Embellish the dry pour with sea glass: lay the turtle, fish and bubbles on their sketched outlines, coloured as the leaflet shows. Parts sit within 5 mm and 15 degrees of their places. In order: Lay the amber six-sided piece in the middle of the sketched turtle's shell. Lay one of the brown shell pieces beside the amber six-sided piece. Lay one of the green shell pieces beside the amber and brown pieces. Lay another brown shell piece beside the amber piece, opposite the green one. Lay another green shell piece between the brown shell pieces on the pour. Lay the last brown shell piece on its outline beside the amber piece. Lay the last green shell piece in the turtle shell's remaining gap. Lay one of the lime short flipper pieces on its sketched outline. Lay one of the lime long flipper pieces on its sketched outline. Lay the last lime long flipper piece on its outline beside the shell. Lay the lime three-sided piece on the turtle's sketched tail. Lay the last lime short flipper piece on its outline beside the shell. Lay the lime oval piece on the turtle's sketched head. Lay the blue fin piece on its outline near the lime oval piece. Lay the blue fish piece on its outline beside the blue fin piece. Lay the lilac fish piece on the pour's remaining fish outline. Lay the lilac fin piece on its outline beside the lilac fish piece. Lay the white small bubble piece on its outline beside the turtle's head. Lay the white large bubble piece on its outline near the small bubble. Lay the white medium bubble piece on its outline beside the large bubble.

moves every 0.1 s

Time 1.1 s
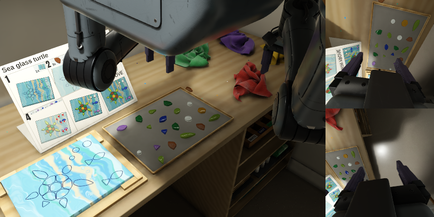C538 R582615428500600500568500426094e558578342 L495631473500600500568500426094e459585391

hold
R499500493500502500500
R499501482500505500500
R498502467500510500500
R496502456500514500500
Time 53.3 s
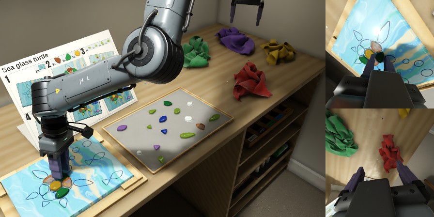C538 R581621546500600500596500471094e636561480 L425669387495598480521521596029e495569373

L527487515502506499507
L537492520502507499500
L543497523502507499500
L544500525502507499500e525496489
L544501525503507499500e522494489
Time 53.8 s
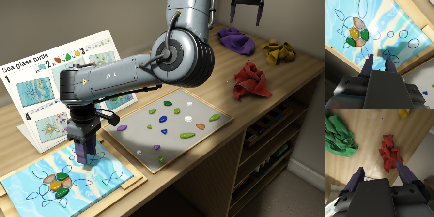C538 R581621546500600500596500471094e636561481 L445665399494599484533517593036e510568368

L544500525503507499500e521493490
L545500524502507499500
L544501524502507499500
L544501524502507498500
L544500525502507498500
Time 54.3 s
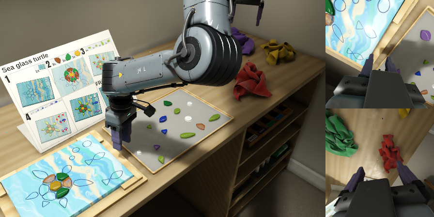C538 R581621546500600500596500471094e636561481 L467665412494599488544513589036e519564363

L544500525503506499500
L544500524503507499500
L545500524502507499500
L544500524502507499500
L544500524502507498500e486501500
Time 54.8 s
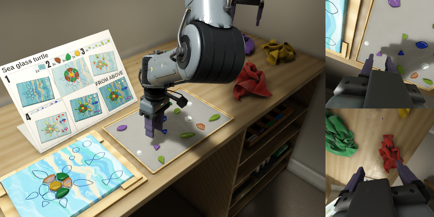C538 R581621546500600500596500471094e636561481 L493665427495600493557508582036e518561359

L544500525502507498500
L544501525502507498500
L545505524502507498500
L544508523502507499500
L543511524502507498500
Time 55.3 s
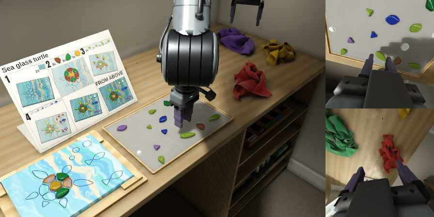C538 R581621546500600500596500471094e636561481 L517667441498600497567504574036e511567365

L541514522502506498500
L533512518502505498500
L522508512501504499500
L511504506
hold
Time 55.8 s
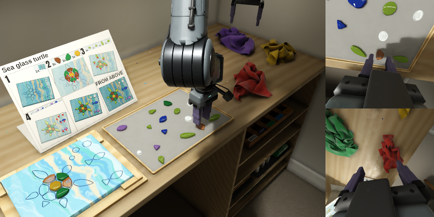C538 R581621546500600500596500471094e636561481 L532673450500600500573500568036e512573375

hold
hold
L500508500500502500500
L500515500500503500500
L500514500
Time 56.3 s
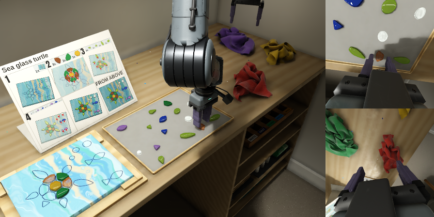C538 R581621546500600500596500471094e636561481 L532676450500600500575500566036e512574376

L500510500
L500505500
hold
hold
L499500500500500500473
L499501500
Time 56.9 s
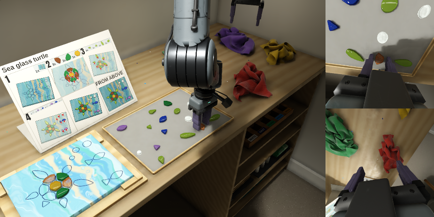C538 R581621546500600500596500471094e636561481 L532679450500600500575500566036e513575377

L500501500
hold
hold
hold
hold
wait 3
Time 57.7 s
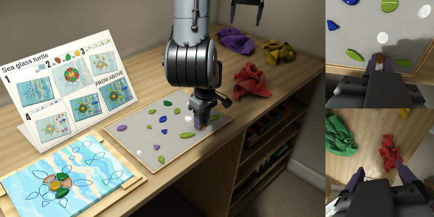C538 R581621546500600500596500471094e636561481 L532679450500600500575500566023e513575377

L500493500
L499485499
L493477494501497499500
L486472489501495498500
L474477481501494498500
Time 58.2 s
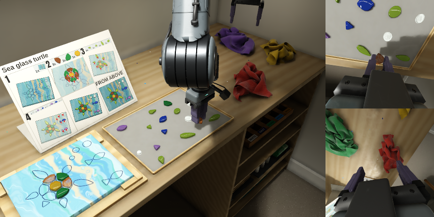C538 R581621546500600500596500471094e636561481 L528668447502600501572498570023e512570370

L463485476502493499500e502475469
L458493471502493499500e503476473
L456498470501493498500e504480478
L457500470501494498500
L456500470502494499500
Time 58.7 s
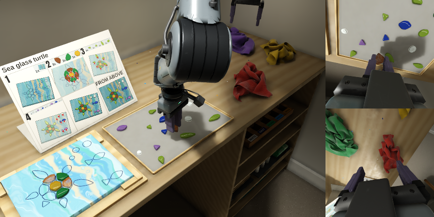C538 R581621546500600500596500471094e636561481 L505665430504600505562494578023e514559357

L456500469501493499500
L457500470501493498500
L457500471502494499500
L456500470502494499500
L456500470501493499500
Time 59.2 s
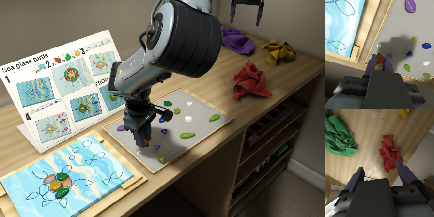C538 R581621546500600500596500471094e636561481 L481665413505599509552490585023e507552351

L456500471501493499500
L457500471502493499500e480490497
L456500470502494499500
L455500470502494499500
L456500471502493499500
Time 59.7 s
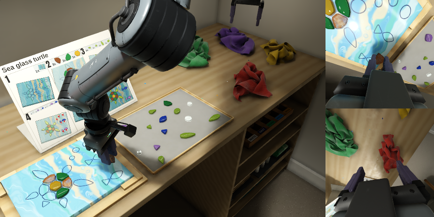C538 R581621546500600500596500471094e636561481 L459665397506599513541486590023e497547350

L457500471502493499500
L456500470502494499500
L456501470501494500500
L456501471501493500500
L458502472502493499500
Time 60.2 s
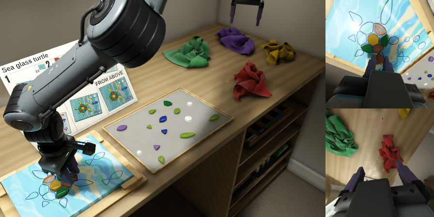C538 R581621546500600500596500471094e636561481 L433666379505598518528481594023e486548355

L460503473502494499500
L469502479501495500500
L479502485500496500500
L490502492
hold
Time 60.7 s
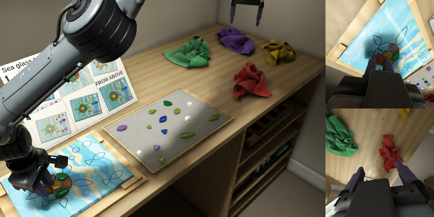C538 R581621546500600500596500471094e636561481 L421667370505598520521479596023e474551364

hold
hold
L500506499
L500512499
L500512501
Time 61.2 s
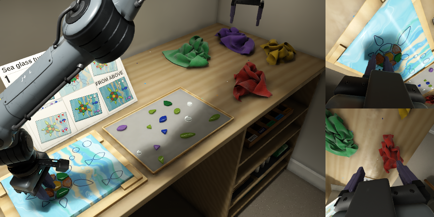C538 R581621546500600500596500471094e636561481 L422670370505598520521480596023e473552366

L500510500500500500510
L499506499500500500506
L500503500
hold
hold
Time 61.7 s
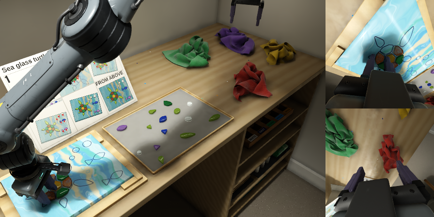C538 R581621546500600500596500471094e636561481 L421672370505598520521479596029e471554370

hold
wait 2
L500493501
L502487503
L509485511499501501500
L518486524499502501507
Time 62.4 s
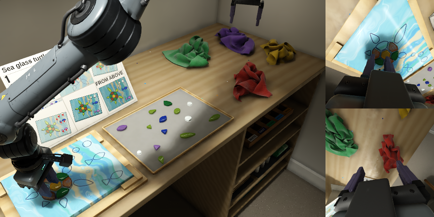C538 R581621546500600500596500471094e636561481 L424667374504598519522481596029e476551363

L526491535499503500500
L530496540498503500500
L531499543498502501500
L532500543498502501500
L531500543499503500500
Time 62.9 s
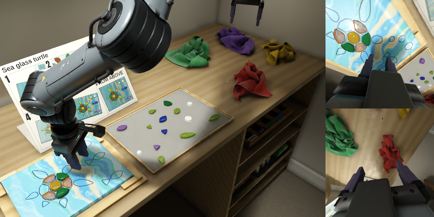C538 R581621546500600500596500471094e636561481 L440665396504599515527485595036e488551356

L532501543499503500500
L532501542498502501500
L532500542498502501500
L531500543498503500500
L531500543498503500500
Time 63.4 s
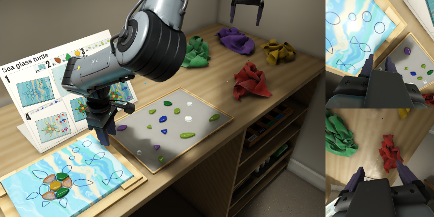C538 R581621546500600500596500471094e636561481 L457665421504599510532489594036e495559360

L532500543498503501500
L532501542498503501500
L531500543499502501500
L531500543498502501500
L531500542498503501500
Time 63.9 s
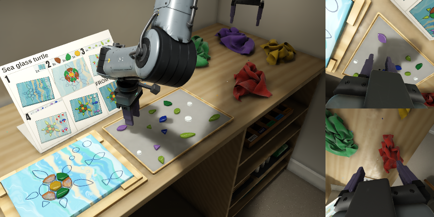C538 R581621546500600500596500471094e636561481 L472665442502600507536493593036e500569370

L532500543498503500500e507517526
L532500542498502500500e506517527
L531501543498502501500
L531504542498503501500
L531508541499503501500
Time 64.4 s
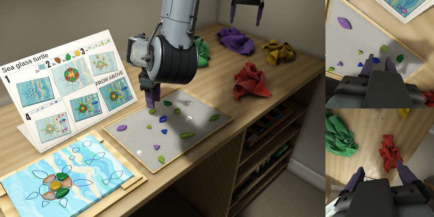C538 R581621546500600500596500471094e636561481 L489666467501600503541497591036e504579386

L529512540499502501500
L527513536498502501500
L521511529498502501500
L514508519
L506504508500501500500
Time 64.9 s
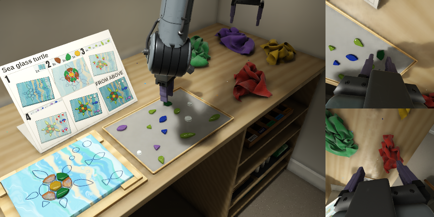C538 R581621546500600500596500471094e636561481 L501673485500600500544500590036e502583403

L502501502
hold
hold
L500508500
L500516500
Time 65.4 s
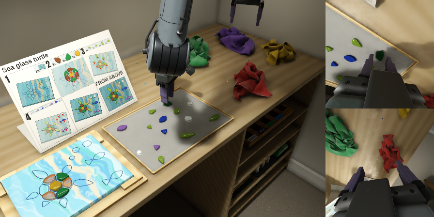C538 R581621546500600500596500471094e636561481 L502675485500600500544500590036e502583404

L500515500
L500510500500500500473
L500505499
L500502500
hold
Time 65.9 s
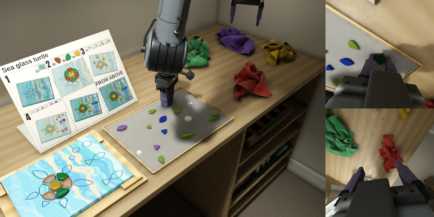C538 R581621546500600500596500471094e636561481 L502679485500600500544500590030e501583406

hold
hold
hold
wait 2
L500493500e497499498
L499485499500498500500
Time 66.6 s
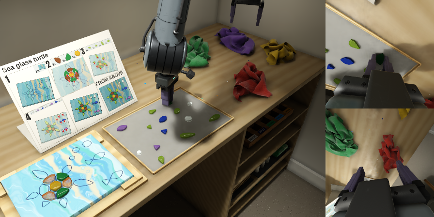C538 R581621546500600500596500471094e636561481 L502677485500600500544500590023e500583405

L494477494499490500500
L489472486498481500500
L479477474498476501500
L470485464498475501500
L466493458497475501500
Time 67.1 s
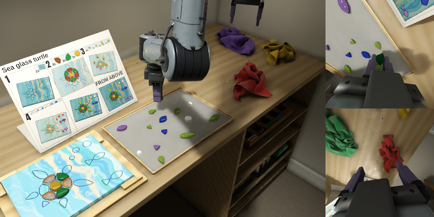C538 R581621546500600500596500471094e636561481 L491666471500600497507503600023e511582394

L465498458497476501500
L465500459498476500500
L464500458498476500500
L465500458497476500500e520499503
L465500458497476500500e515501509
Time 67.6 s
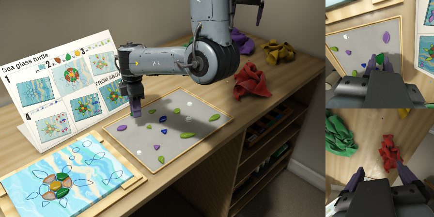C538 R581621546500600500596500471094e636561481 L474665450503600494466507594023e525580390

L465500458497476499500
L466500459498476499500
L465500459498476499500
L465499458498476499500
L465499459498476499500
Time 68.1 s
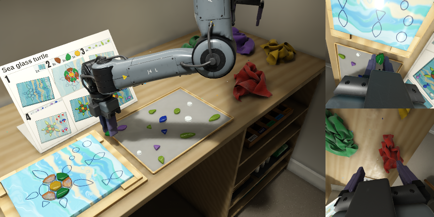C538 R581621546500600500596500471094e636561480 L454665423509599493424512564023e529583403

L465500460498476499500
L465500460498476499500
L464499460498476498500
L464499460498476498500
L464499460499476498500e458498496
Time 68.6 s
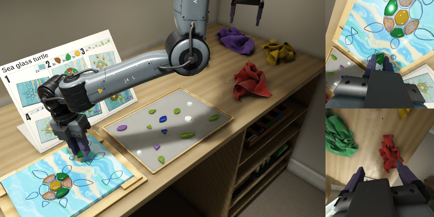C538 R581621546500600500596500471094e636561480 L438666403516599496405516527023e513585410

L464500460499476499500
L463500460499476499500
L466501462500476498500
L468502464500477498500
L475502472499481499500
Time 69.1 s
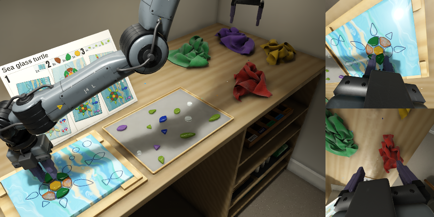C538 R581621546500600500596500471094e636561480 L420666381520598504404520482023e488580403

L483501482499487500500
L493501492500493500500
L498500497500498500500
hold
hold
L499506501
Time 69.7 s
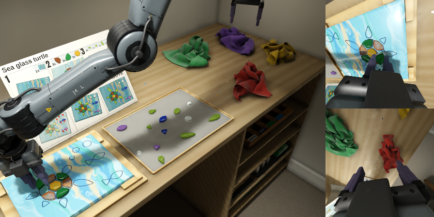C538 R581621546500600500596500471094e636561481 L415667376520598506407521470023e481576400

L499512501
L499512501
L500509500500500500510
L500506500500500500506
hold
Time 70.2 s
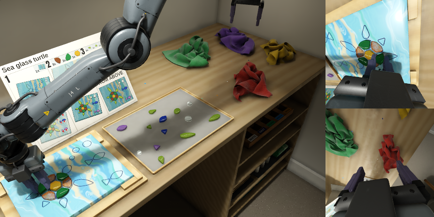C538 R581621546500600500596500471094e636561481 L415672376520598507407521470023e478574398

hold
hold
L501501500
hold
hold
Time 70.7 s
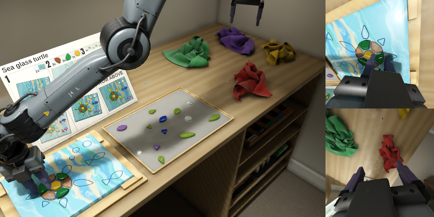C538 R581621546500600500596500471094e636561481 L415672376520598506407521470029e478574398

hold
L500493500
L502486502500501500500
L510485512500507501500
L519487524500512502503
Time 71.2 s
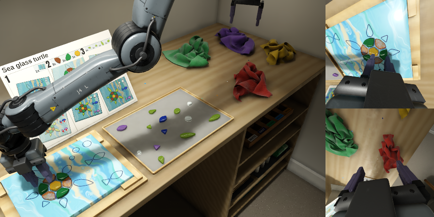C538 R581621546500600500596500471094e636561481 L418667379519598505405519477029e484578401

L527492532499514502500
L530497536499515502500
L531500538500516502500e540510513
L531501539501515502500
L531501538501515502500
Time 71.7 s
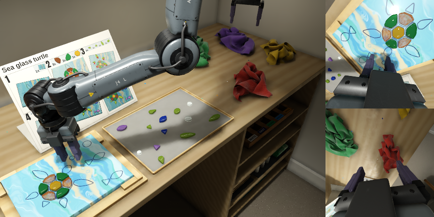C538 R581621546500600500596500471094e636561481 L433665400515599499401515504032e507585410

L531501539501515502500
L531501539500515502500
L531501538500515502500
L531501538501515501500
L530500538502514501500
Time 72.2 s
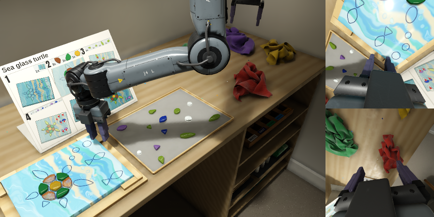C538 R581621546500600500596500471094e636561481 L450665421510599496406511533032e526584410

L530500538502514502500
L530500538501515502500e514494479
L530500538501515502500e506494477
L529500538502515502500e502495479
L530501538502515502500
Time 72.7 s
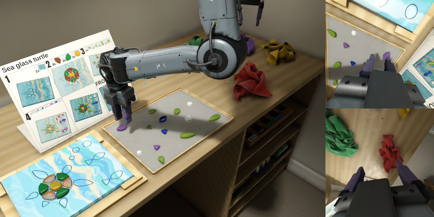C538 R581621546500600500596500471094e636561481 L466665443505600496419506558032e533581400

L530502538502514501500
L530505538502514501500
L529508539503515502500
L529512537502515501500
L528514535502514501500
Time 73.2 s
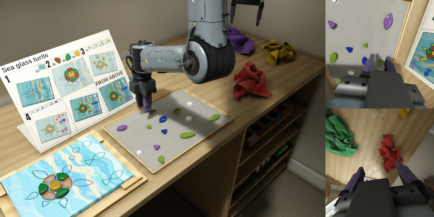C538 R581621546500600500596500471094e636561481 L482670465501600498438502579032e524581393

L522512528502511501500e478503505
L515509518502508500500
L507505509501505500500
hold
hold
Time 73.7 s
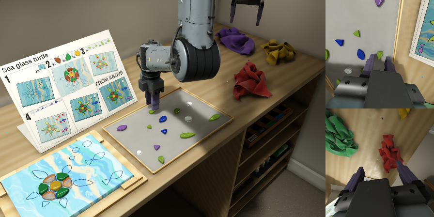C538 R581621546500600500596500471094e636561481 L487673472500600500447500585032e517582395

hold
L500508500500501500500
L499515499500502500500
L499514499
L500510500
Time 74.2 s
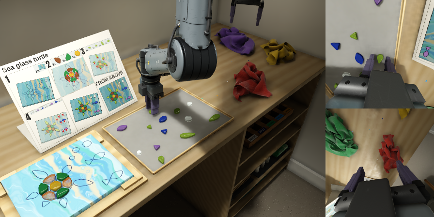C538 R581621546500600500596500471094e636561481 L487678471500600500449500586032e515582396

hold
L500501500
L500500500500501500475
L500501500
hold
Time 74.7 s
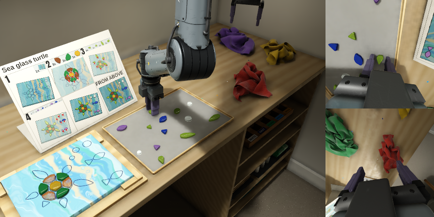C538 R581621546500600500596500471094e636561481 L487679472500600500449500586032e514583397

hold
L500500500
hold
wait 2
L500493500
L499485498500501500500
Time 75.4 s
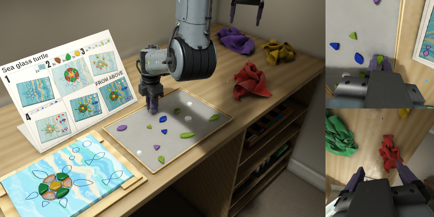C538 R581621546500600500596500471094e636561480 L487677472500600500450500586018e515582396

L496477492500507500500
L492472485500515500500
L485476473500518500500
L479484463500518500500e506492479
L476492457500518500500e501492479
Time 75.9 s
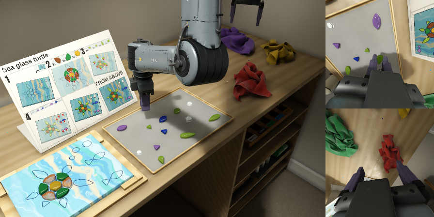C538 R581621546500600500596500471094e636561481 L480666458499600500476499597018e519579386

L475498456499519500500e496491480
L476500457499519499500e491490480
L476500456500518499500
L475500456500518500500
L476501456500518500500
